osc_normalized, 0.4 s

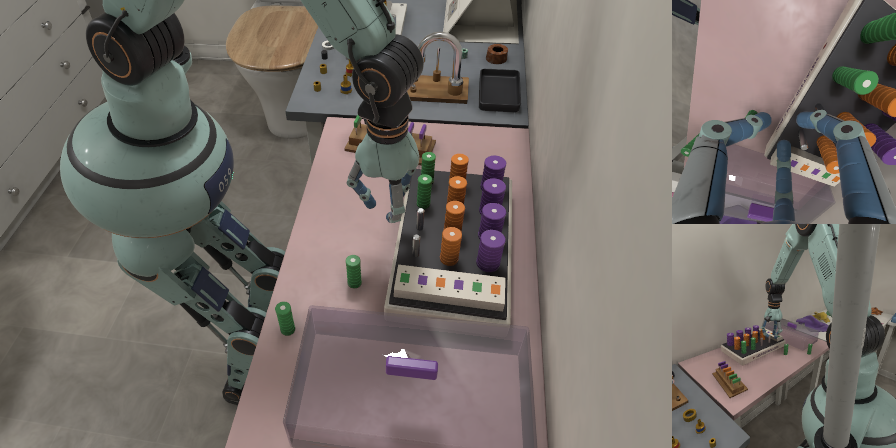R 416 -147 129, -1 0 -100, 100 -8 -1, 34, tips 0 -25 146, 22 13 146, -22 13 146. Base. Camera 499 -810 814, -17 65 -74, 98 18 -7

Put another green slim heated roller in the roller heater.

[-0.261, -0.377, -0.186, 0.000, 0.000, 0.000, 0.51, 0.000, 0.000, 0.000, 0.000, 0.000, 0.000, 0.000, 0.000, 0.000, 0.000, 0.000, 0.000]
